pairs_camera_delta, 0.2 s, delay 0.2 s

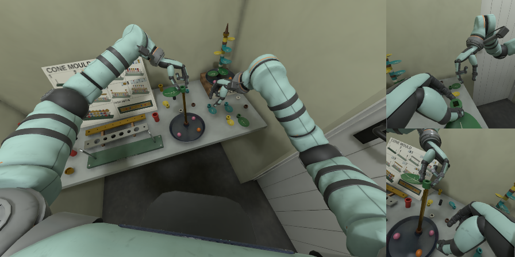R 79 -109 501, -39 62 68, -31 -79 54, 19, tips 13 18 105, 13 61 105, 5 37 62. L -42 -162 493, 29 91 31, -90 36 -23, 10, tips 14 -23 105, 13 -54 105, 6 -37 54. Base. Camera 573, -1 -56 -83

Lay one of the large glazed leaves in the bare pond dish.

R: position x=+0 y=+0 z=+0 grip=+1 thumb thumb_x=+0 thumb_y=+0 thumb_z=+0 index index_x=+0 index_y=+0 index_z=+0 middle middle_x=+0 middle_y=+0 middle_z=+0 | L: position x=+0 y=+8 z=+12 rotation rx=+0.0 ry=-0.1 rz=+0.0 grip=-10 thumb thumb_x=+1 thumb_y=-7 thumb_z=-2 index index_x=+1 index_y=+6 index_z=-2 middle middle_x=-1 middle_y=+0 middle_z=+1 | base forward=+0 left=+0 turn_left=+0.0
